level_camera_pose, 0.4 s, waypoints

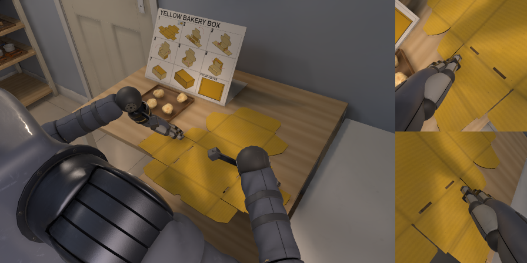R 110 706 504, -12 97 -21, 47 24 85, 29, tips 55 104 74, 27 142 98, 3 154 101, -18 144 97, -39 121 87. L -168 706 729, -19 97 -16, -73 -25 -63, 30, tips 55 -104 74, 27 -142 99, 5 -155 100, -17 -145 97, -39 -122 87. Base. Camera 1500, -3 66 75, 100 5 0
R528676376488597479547524585029t500500500i500500500m500500500r500500500l500500500 L458677432481597484427475437030t500500500i500500500m500500500r500500500l500500500 B500500500

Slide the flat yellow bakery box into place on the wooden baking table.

R522677378488597477545526586028t501499500i500501499m503498502l500502497 L452677433481597483428474435029i500498497m499504504r500501501l500499498
